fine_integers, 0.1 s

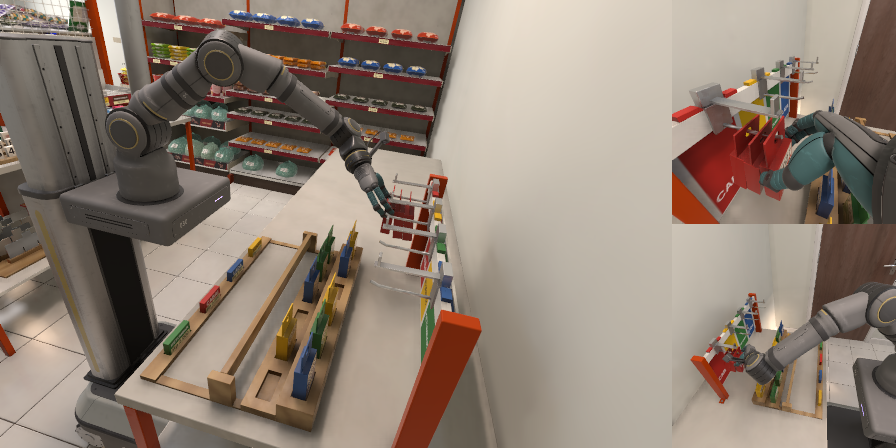R 651 57 1002, 71 0 -70, 1 -100 0, 45, tips 13 10 105, 18 67 106, 3 68 105. Base. Camera 650 -632 1313, -15 86 -48, 97 23 11
65099,5713,100193,-28966,-94,-12138,4507,1297,975,10455,1796,6726,10556,328,6757,10508,0,0,0

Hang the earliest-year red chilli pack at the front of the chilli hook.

67109,5760,99951,-28931,-158,-12183,3013,1289,2077,10352,1779,6016,10501,335,6258,10414,0,-7,-4
